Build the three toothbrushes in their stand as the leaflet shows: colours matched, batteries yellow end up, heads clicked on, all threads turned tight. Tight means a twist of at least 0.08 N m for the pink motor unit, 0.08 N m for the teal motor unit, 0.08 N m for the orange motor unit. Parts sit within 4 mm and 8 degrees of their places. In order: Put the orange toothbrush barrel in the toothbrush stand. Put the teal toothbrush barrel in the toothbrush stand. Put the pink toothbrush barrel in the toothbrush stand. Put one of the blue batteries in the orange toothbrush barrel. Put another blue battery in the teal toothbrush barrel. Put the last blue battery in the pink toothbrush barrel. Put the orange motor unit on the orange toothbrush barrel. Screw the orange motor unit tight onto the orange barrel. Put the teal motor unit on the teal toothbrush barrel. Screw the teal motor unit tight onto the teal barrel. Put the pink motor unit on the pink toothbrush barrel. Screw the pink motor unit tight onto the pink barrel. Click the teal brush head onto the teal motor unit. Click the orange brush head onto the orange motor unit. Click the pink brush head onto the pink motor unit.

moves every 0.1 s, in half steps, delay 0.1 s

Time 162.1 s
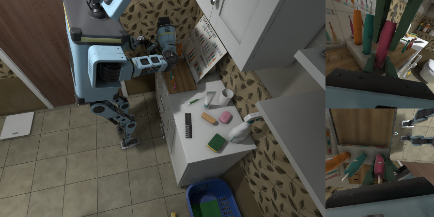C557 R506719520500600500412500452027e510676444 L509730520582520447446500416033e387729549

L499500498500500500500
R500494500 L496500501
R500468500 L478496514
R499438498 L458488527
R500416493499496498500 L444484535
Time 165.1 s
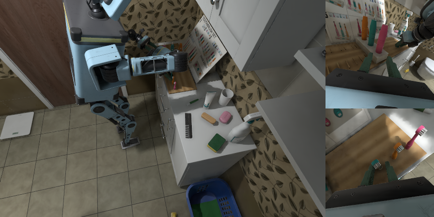C557 R521740471560579485476500403032e523658423 L490726532583520447446500416040e368722556

hold
hold
R500496500
R500472500
R500444507500494500500e504456495
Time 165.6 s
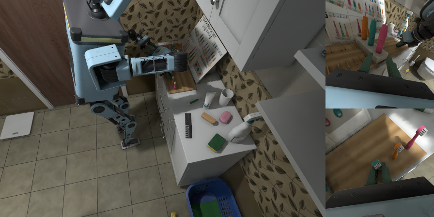C557 R521739471560579485476499403013e523657423 L490726532583520447446500416040e368722556

R502424536500468500500
R503416568498436501500
R505416589498416501500e497422480
R502418602500404500500e496424471
R498420604500400500500e493432465
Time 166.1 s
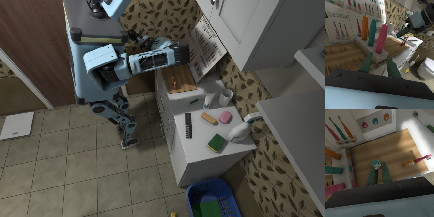C557 R521720484560579509517499401013e523641420 L490726532583520447446500416040e368722556

R496422601500400500500e493440460
R496426591501408502500e490448467
R494434582501416502500e484440485
R496448568501430502500e484454502
R497470552500446500500e492480509
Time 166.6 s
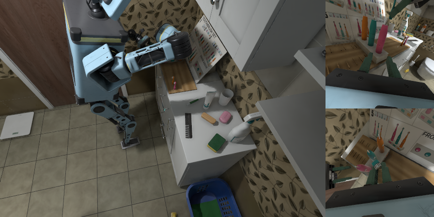C557 R520700510531579552586499450013e520624413 L491726532583520447446500416040e368722556

R500488533503466500500e498496507
R501496514503484500500e500500503
Re500500500
hold
hold
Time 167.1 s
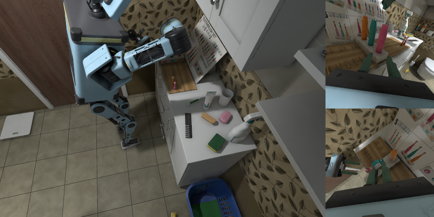C557 R520695518515579560597500476013e519621415 L490726532583520447446500416040e368722556

R505504514
R514508532497500502500
R514514535
R508516524498500501500
R503516510
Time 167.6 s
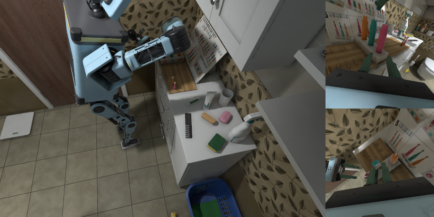C557 R522698523514580558597501476013e519623420 L491726532583520447446500416040e368722556

R501516502
R502512499
R502508499
hold
hold
R499496498
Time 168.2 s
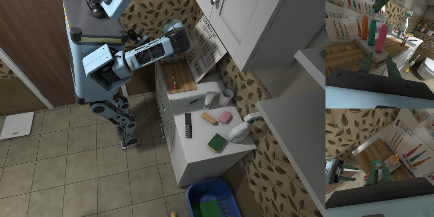C557 R522700524514579559597501476013e519625421 L490726532583520447446500416040e368722556

R499486496
R497480490
R492482479502500499500
R487488472
R488492471502500499500
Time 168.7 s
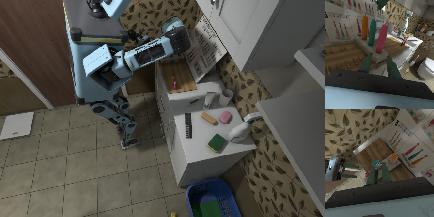C557 R521696521514580559597501476013e519623418 L490726532583520447446500416040e368722556

R494496482502500499500
hold
hold
hold
R506506518498500501500
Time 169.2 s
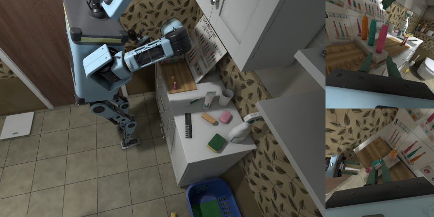C557 R520695518515579560597500476013e519622414 L490726532583520447446500416040e368722556

R512510536495500504500e495504539
R513514533
R506516518498500501500
R501518504
R502516499
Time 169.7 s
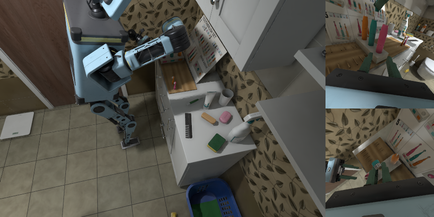C557 R522699524513581558597502476013e519624421 L490726532583520447446500416040e368722556

hold
hold
R500508500
hold
R500506497
R500496497
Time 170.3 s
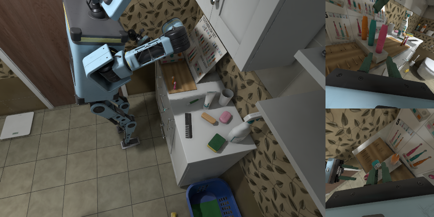C557 R522700524513580558597502476013e519625421 L490726532583520447446500416040e368722556

R500486497
R498480491
R493484480503500498500
R490488473505500496500
R488492471503500498500
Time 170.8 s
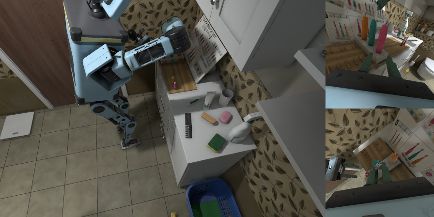C557 R521696521514580559597501476013e519623419 L490726532583520447446500416040e368722556

R491496482
hold
hold
hold
R510504520497500502500
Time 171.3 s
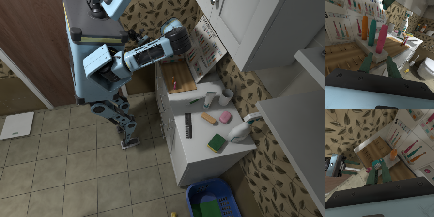C557 R520695518515579559597500476013e519621415 L490726532583520447446500416040e368722556

R518510537494500505500
R513516533
R506516518500500503500e499508518
R502516506
R500514500
